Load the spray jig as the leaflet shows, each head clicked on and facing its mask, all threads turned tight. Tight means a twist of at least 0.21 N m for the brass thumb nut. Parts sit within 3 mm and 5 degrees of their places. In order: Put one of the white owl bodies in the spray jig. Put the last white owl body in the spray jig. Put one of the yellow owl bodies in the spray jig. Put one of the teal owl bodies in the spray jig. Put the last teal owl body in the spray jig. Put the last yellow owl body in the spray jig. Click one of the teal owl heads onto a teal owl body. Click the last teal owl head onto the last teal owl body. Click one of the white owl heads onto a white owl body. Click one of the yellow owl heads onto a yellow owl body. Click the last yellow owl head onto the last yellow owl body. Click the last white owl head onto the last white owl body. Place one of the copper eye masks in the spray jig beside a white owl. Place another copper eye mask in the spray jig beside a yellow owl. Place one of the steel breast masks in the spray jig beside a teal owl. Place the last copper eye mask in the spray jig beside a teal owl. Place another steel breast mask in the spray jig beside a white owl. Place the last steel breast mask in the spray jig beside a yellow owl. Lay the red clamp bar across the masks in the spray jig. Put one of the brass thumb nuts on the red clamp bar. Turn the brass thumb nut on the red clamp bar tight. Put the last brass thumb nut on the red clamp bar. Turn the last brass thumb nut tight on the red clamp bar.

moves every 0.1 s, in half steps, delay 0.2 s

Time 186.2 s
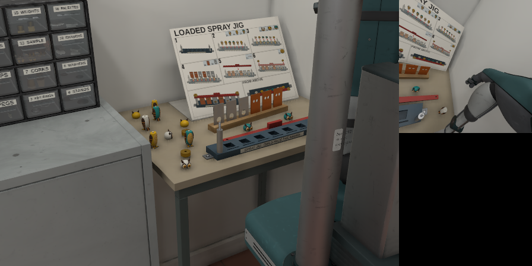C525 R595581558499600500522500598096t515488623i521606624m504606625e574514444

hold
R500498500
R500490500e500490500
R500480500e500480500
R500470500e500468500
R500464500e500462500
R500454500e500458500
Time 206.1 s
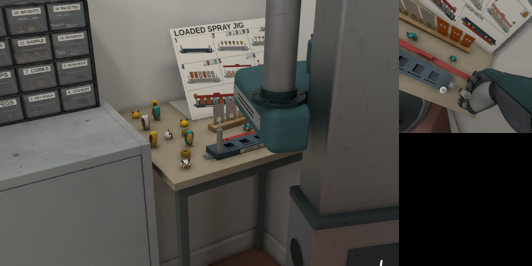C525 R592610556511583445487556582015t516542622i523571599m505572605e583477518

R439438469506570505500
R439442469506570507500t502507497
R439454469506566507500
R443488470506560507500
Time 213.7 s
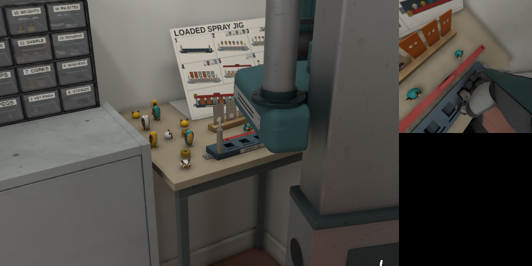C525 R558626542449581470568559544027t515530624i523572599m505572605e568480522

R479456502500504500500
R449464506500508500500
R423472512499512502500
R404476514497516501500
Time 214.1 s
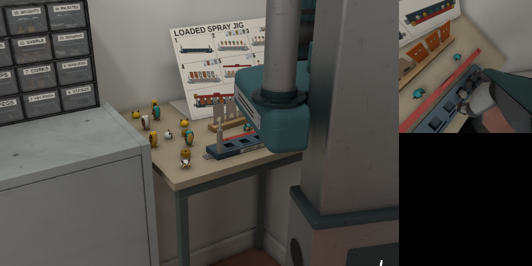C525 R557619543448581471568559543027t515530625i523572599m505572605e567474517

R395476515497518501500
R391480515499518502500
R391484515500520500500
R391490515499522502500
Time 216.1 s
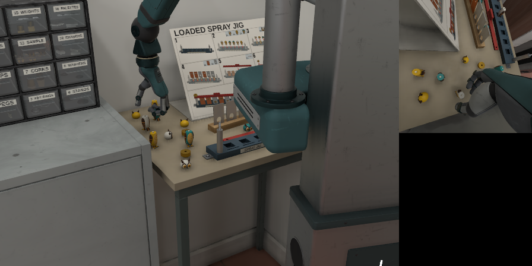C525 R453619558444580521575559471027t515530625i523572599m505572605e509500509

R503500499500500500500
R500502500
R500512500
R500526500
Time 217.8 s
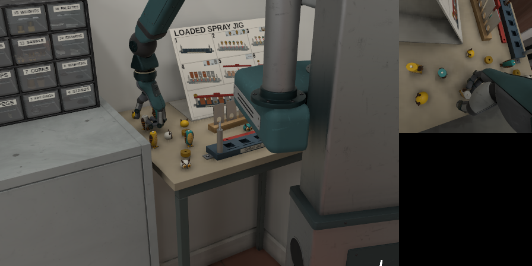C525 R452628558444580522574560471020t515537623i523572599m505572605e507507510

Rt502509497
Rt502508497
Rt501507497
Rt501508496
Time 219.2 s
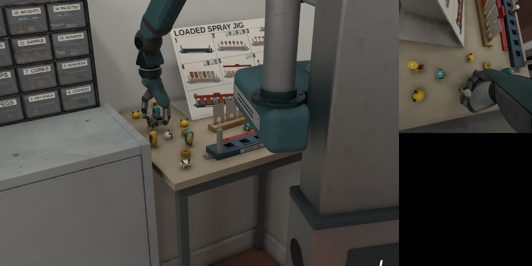C525 R458624554439579509578561491009t517549619i523573599m505573605e512497509

R566486466504424500500
R564490465506422501500
R566494466507422499500
R565498463507422499500
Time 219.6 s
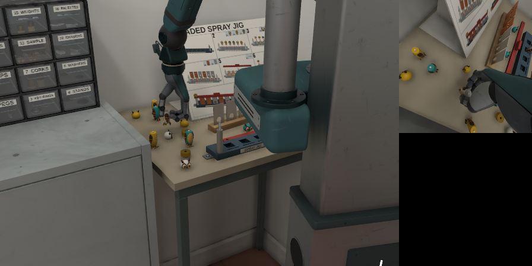C525 R472620546442579479570562535009t517549619i523573599m505573605e519487509

R563500462508424497500
R561500461508422497500
R561500461509422495500
R561500461511422496500
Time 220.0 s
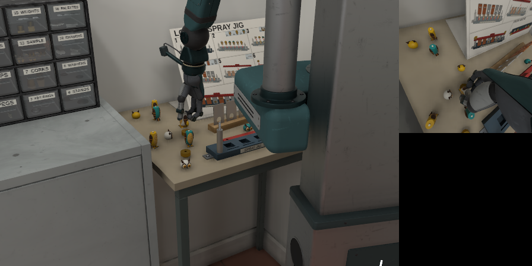C525 R486620538461581456541558571009t517549619i523573599m505573605e525482508

R561500461511420496500
R560502459510420493500
R561504457510418493500
R560504454512418492500
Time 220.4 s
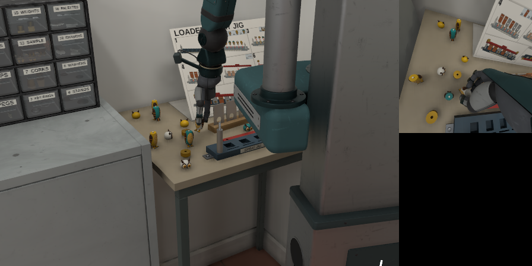C525 R500620529492585449496551586009t517549619i523573599m505573605e529478507

R562506455512416492500
R559506456512420492500
R550506461510432493500
R540504470507448494500
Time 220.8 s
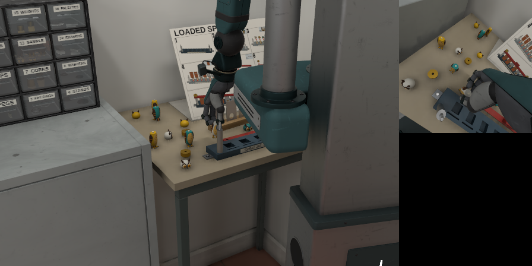C525 R514621520524589461450546574009t517549619i523573599m505573605e531475506

R523502484504470495500
hold
hold
hold
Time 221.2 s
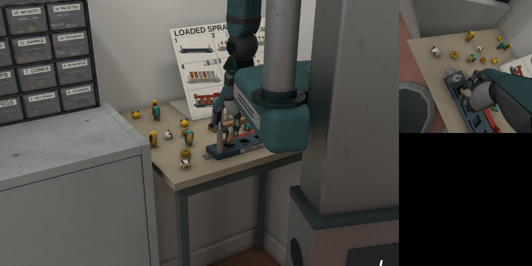C525 R521622516538589476431544557009t517549619i523573599m505573605e531475505

R500506500503508503500
R500510500506512507500
R501512498504510506500
R501508498
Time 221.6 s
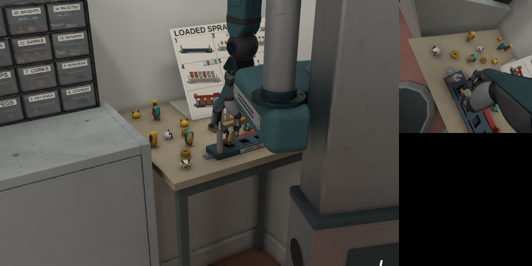C525 R521623516535590475432543560009t517550619i523573599m505573605e531476506

R501506498
R503502499
R503500497
R502500496
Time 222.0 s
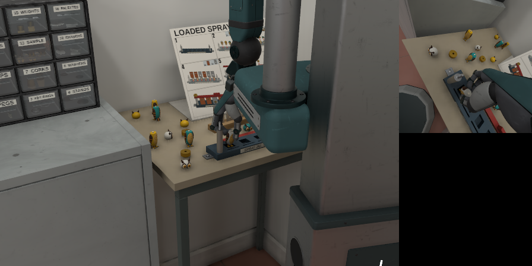C525 R521625516533591476433541562009t517550619i523573599m505573605e530477507

R501502498498500499500
R499504502495500496500
R496504505489500491500
R494506508483498488500
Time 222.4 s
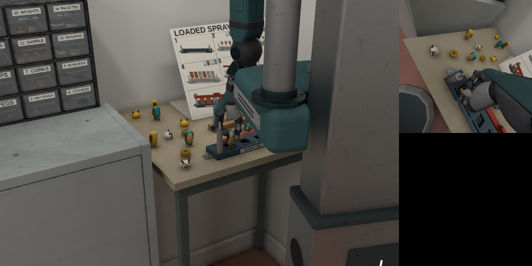C525 R521625515534591475434542562009t517550619i523573599m505573605e530477507

R493508510482498486500
R492510512482500486500
R494506508487500490500
hold
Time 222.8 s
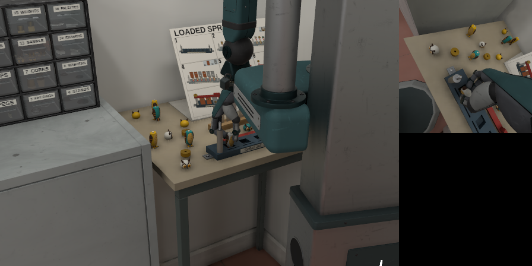C525 R520626516542584465437554556009t517550619i523573599m505573605e529480509

hold
hold
Rt500490504i500499500
Rt502490504i500499500
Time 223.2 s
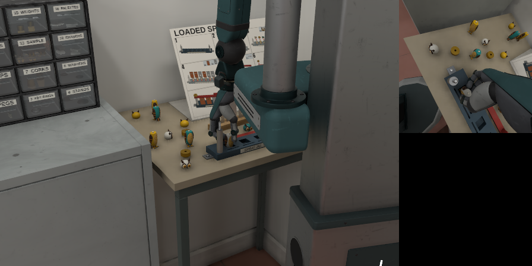C525 R520626517544581462439558554008t517549619i523573599m505573605e528480510

Rt503489504i500501500m500501500
Rt500490503i500501500m500501500
Rt498492502
Rt496493501
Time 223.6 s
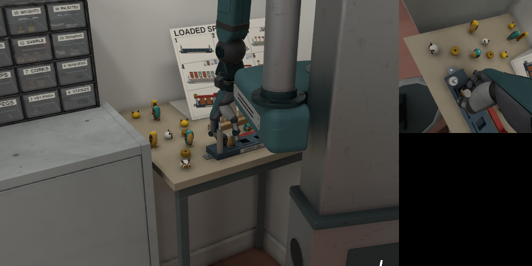C525 R520627517544581462439558554020t519538623i523573599m505573605e528481510

Rt497495501
Rt498496500
Rt499498500
hold
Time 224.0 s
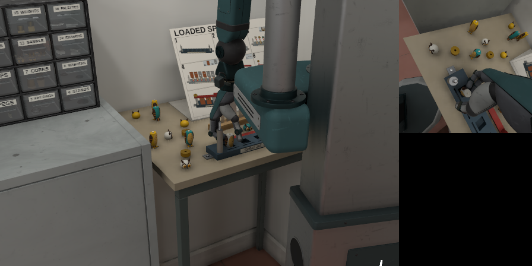C525 R520626517544581462439558554028t515530624i523573599m505573605e528481510

hold
R499484502
R494466504
R488458503500498500500
R476462505500496500500
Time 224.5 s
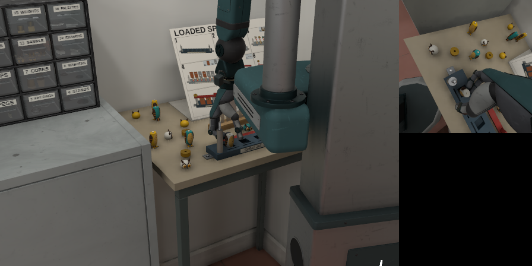C525 R519623517544581462439558554028t515530624i523573599m505573605e530478508

R446474509498494499500
R416488511498490499500
R396496513498490499500
R388496516498492499500
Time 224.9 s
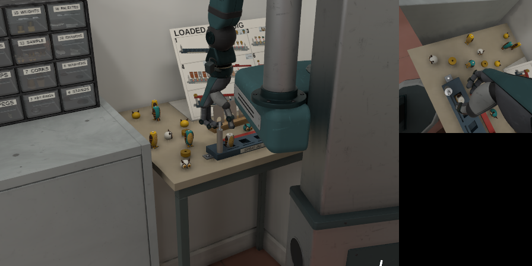C525 R509617519546581464437559550028t515530624i523573599m505573605e527476503

R387496518498494499500
R388498516500494500500
R388504516500496500500
R393508514500498500500
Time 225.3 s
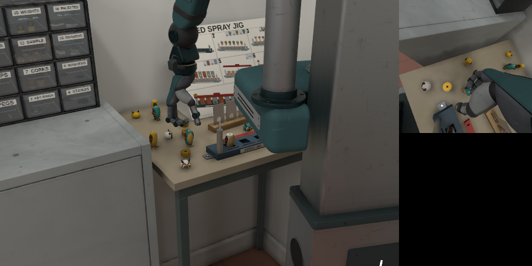C525 R486617522549580465435560546028t515530624i523573599m505573605e517482501

R416508511
R443506510
R472504505
hold
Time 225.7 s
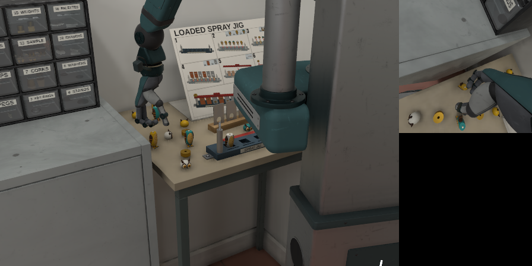C525 R468618525550580466434560545028t515530624i523573599m505573605e509491500

hold
hold
R502512501
R502526501
